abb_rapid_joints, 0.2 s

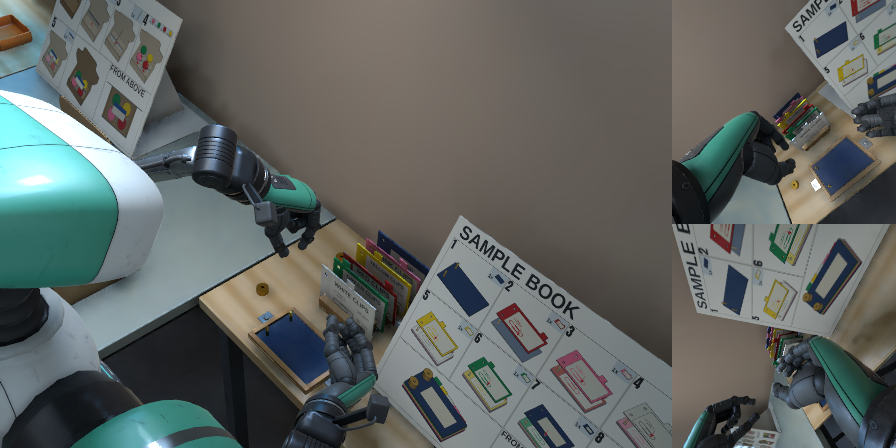R joints -9 15 -21 125 24 -26 116, 464 -14 146, 48 84 23, 71 -23 -66, 17, tips 15 31 124, 21 63 125, 4 63 125, -12 63 122, -27 65 109. L joints 52 42 -41 124 39 -91 43, 491 118 189, 1 0 -100, -98 21 0, 6, tips 15 -31 124, 15 -62 125, 6 -44 74, -10 -40 66, -21 -39 60. Torso joints 220. Base. Camera -54 -510 1000, 52 52 -68, 73 -68 4
T_ROB_R: MoveAbsJ [-9.3,14.9,-20.6,124.9,23.7,-25.9,116.4], vmax, fine, tool0;
T_ROB_R: g_MoveTo 16.6;
T_ROB_R: Set_thumb [15.0,31.2,124.0];
T_ROB_R: Set_index [21.1,63.0,125.0];
T_ROB_R: Set_middle [4.0,62.6,125.2];
T_ROB_R: Set_ring [-12.4,63.3,121.8];
T_ROB_R: Set_little [-27.3,65.5,109.3];
T_ROB_L: MoveAbsJ [51.5,42.0,-41.3,124.2,39.3,-91.3,42.5], vmax, fine, tool0;
T_ROB_L: g_MoveTo 6.3;
T_ROB_L: Set_thumb [15.1,-31.5,124.1];
T_ROB_L: Set_index [15.4,-61.8,125.1];
T_ROB_L: Set_middle [6.2,-43.7,73.9];
T_ROB_L: Set_ring [-9.6,-40.3,66.4];
T_ROB_L: Set_little [-21.4,-39.0,59.5];
Set_torso [220.2];
Set_base [0.0,0.0,0.0];

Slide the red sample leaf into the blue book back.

T_ROB_R: MoveAbsJ [-9.2,14.9,-20.6,124.9,23.7,-25.9,116.4], vmax, fine, tool0;
T_ROB_R: g_MoveTo 16.7;
T_ROB_R: Set_thumb [15.1,30.9,124.1];
T_ROB_R: Set_index [21.0,63.2,125.1];
T_ROB_R: Set_middle [4.0,62.8,125.2];
T_ROB_R: Set_ring [-12.5,62.9,121.8];
T_ROB_R: Set_little [-27.3,65.3,109.3];
T_ROB_L: MoveAbsJ [51.6,37.9,-43.5,119.2,34.2,-88.3,45.1], vmax, fine, tool0;
T_ROB_L: Set_thumb [14.7,-31.7,124.5];
T_ROB_L: Set_index [15.0,-62.4,126.0];
T_ROB_L: Set_middle [5.3,-43.5,74.3];
T_ROB_L: Set_ring [-9.7,-40.3,66.6];
T_ROB_L: Set_little [-21.1,-39.8,58.8];
Set_base [0.2,-0.2,0.0];
